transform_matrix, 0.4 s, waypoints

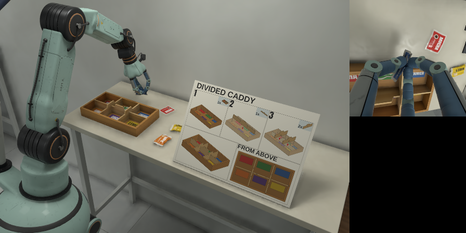R 484 46 938, 23 -20 -95, -31 -94 12, 3, tips 0 -11 146, 6 5 145, -8 5 145. Base. Camera -459 -827 1647, 67 50 -55, 60 -80 1
matrix: 0.924 -0.309 0.225 0.484 -0.268 -0.943 -0.197 0.046 0.273 0.122 -0.954 0.938; gripper: 0.003; thumb: 0.000 -0.011 0.146; index: 0.006 0.005 0.145; middle: -0.008 0.005 0.145
base: 0.000 0.000 0.000

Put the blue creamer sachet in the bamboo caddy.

matrix: 0.917 -0.396 0.043 0.429 -0.395 -0.918 -0.029 -0.003 0.051 0.010 -0.999 0.937; gripper: 0.000; thumb: 0.000 -0.009 0.145; index: 0.005 0.003 0.145; middle: -0.007 0.005 0.145
